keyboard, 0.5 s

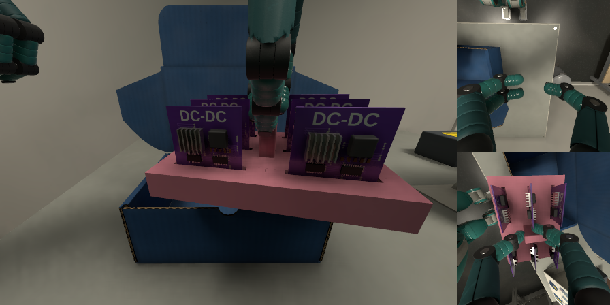R 34 20 157, 5 98 19, 23 -19 95, 20, tips 0 -22 145, 12 5 146, -12 25 146. L -254 2 190, 0 100 0, -100 0 -1, 29, tips 0 24 129, 12 -23 131, -12 -22 130. Base. Head 0 22. Camera 1068, 0 37 93, 100 0 0

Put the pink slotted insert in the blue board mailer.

R> a31 f22 w62 q13 x15
